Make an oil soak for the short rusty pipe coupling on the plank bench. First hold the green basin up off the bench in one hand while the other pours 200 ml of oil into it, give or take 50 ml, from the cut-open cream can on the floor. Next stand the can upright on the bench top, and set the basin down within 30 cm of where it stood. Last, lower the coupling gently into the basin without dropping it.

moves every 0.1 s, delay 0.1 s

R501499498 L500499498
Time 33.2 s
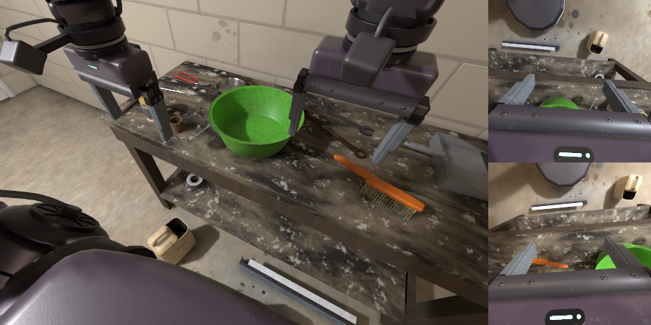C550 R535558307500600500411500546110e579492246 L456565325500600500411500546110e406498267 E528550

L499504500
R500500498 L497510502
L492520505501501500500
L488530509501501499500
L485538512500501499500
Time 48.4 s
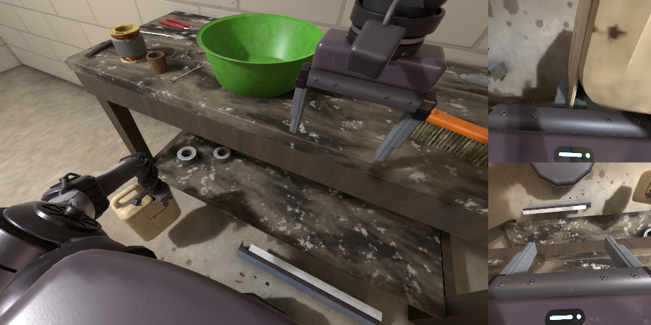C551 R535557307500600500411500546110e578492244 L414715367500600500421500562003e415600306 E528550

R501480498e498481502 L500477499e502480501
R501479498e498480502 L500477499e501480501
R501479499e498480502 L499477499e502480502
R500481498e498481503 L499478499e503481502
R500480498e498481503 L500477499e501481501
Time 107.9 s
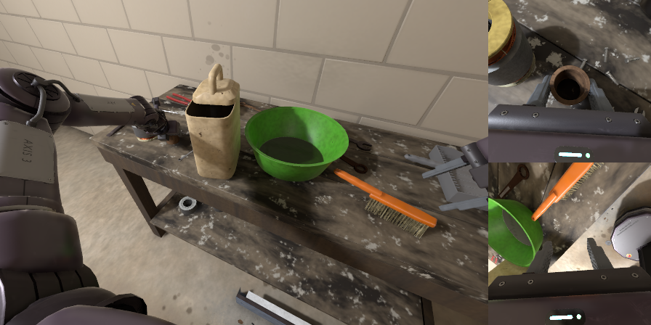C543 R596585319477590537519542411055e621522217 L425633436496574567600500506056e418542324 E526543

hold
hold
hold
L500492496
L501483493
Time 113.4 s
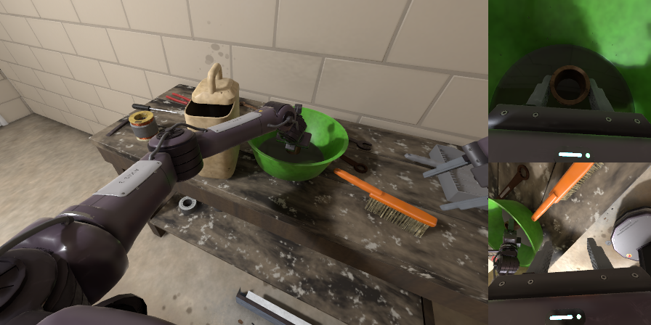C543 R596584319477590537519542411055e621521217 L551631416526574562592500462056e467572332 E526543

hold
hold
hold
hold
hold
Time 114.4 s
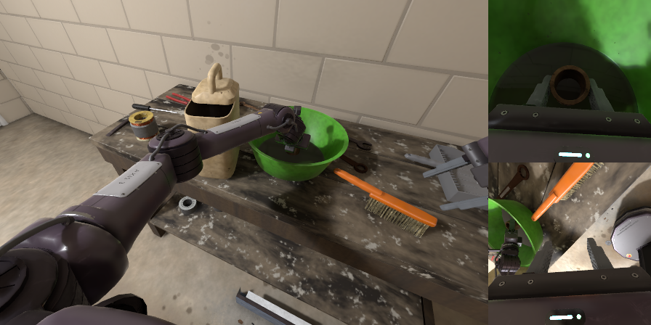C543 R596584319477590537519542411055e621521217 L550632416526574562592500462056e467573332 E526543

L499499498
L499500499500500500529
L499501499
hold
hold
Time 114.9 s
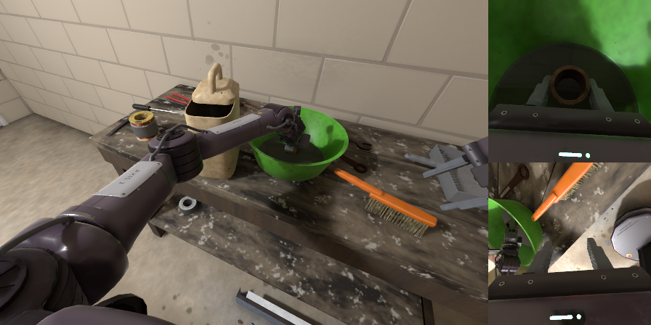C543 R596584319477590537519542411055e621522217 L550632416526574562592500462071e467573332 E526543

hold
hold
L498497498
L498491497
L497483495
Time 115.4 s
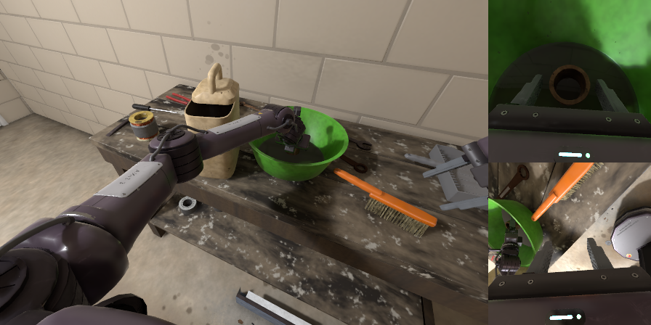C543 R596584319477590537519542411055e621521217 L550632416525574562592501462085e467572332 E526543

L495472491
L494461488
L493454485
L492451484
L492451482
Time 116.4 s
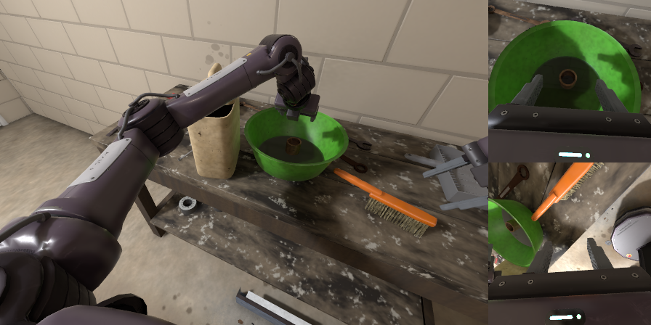C543 R596584319477590537519542411055e621521217 L544586400526574563592500462085e458555335 E526543

L495474488e497474498
L496482491e498479498
L497491495e499490498
hold
hold
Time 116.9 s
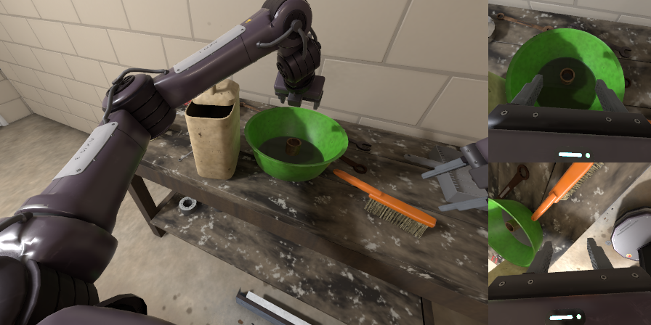C543 R596585320477590537519542411055e621522217 L542576396526574562592500462085e457547334 E526543

hold
hold
hold
hold
hold
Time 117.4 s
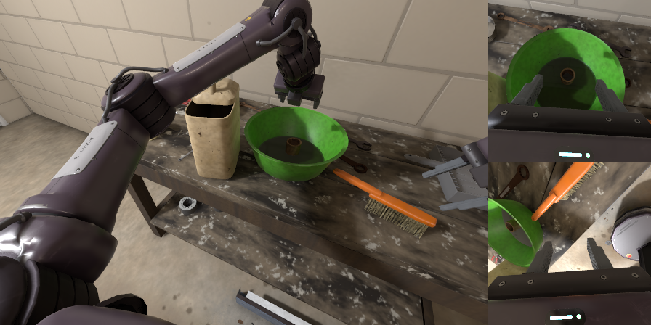C543 R596584319477590537519542411055e621522217 L542576396526574562592500462085e457547334 E526543

hold
hold
hold
hold
hold
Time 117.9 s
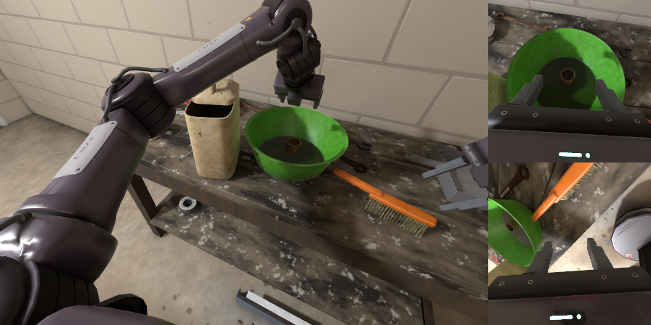C543 R596584319477590537519542411055e621522217 L542576396526574562592500462085e457547334 E526543

hold
hold
hold
hold
hold
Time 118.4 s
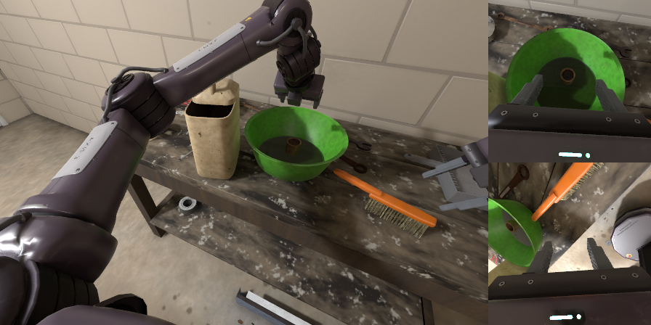C543 R596584319477590537519542411055e621522217 L542576396526574562592500462085e457547334 E526543

done
